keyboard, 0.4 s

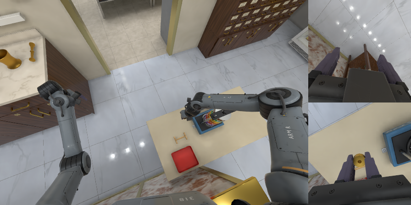R 229 854 214, 0 100 1, 99 0 14, 27. L -465 678 244, 0 100 0, 49 0 87, 94. Base. Camera 1010, 0 93 36, 100 0 0

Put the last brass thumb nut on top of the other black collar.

R> d55 r92 s8 q24 x27
